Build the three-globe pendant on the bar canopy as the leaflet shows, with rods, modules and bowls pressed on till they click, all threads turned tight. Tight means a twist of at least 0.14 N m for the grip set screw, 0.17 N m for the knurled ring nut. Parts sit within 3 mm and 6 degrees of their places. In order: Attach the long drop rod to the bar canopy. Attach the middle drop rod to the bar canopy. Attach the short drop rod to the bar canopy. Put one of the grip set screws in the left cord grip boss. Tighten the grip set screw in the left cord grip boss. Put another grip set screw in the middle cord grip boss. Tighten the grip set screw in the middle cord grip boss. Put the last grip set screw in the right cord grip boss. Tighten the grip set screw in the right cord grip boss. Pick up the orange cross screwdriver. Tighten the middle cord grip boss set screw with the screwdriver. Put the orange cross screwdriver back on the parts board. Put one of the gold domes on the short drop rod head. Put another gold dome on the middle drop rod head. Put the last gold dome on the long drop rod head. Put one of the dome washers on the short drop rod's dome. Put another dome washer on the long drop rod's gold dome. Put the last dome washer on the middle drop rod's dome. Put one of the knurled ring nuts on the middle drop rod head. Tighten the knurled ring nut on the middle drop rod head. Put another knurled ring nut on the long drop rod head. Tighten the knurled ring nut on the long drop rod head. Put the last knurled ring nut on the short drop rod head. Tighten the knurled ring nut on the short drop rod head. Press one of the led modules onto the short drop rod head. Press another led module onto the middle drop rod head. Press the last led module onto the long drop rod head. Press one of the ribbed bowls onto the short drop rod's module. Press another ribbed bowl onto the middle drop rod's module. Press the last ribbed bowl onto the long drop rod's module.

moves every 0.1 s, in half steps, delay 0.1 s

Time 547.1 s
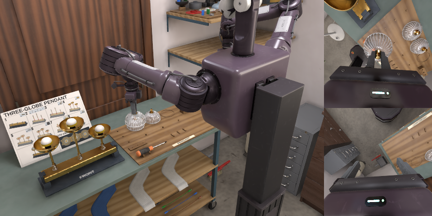C529 R588644607506600496401506487110e643555567 L455672550501600500512499599016e455577478

L419448457498476501500
L417452457500474500500
L414460456500474500500
L414472456500474500500
L423496459498476501500e499502498
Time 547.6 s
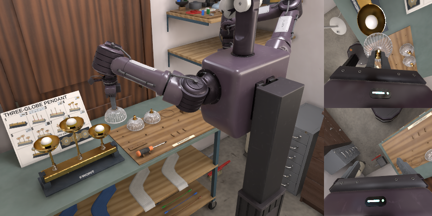C529 R588644607506600496401506487110e643555567 L430657537501600500485500599016e452573466

L438518467498480501500
L464528481501488502500
L487528492501496502500
L499516496
hold
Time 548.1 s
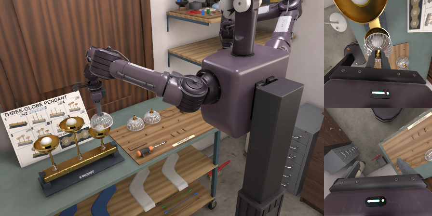C529 R588644607507600496401506487110e643555567 L418662531500600500473500596016e450576466

hold
hold
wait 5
L503498498
hold
L503498498
